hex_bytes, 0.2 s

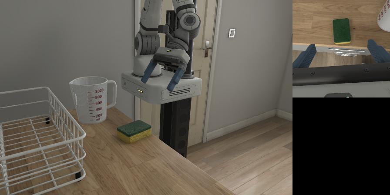R 38 194 704, -48 77 -42, -66 0 75, 110. Camera 352, 0 33 94, 100 -2 0

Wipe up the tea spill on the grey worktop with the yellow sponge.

done
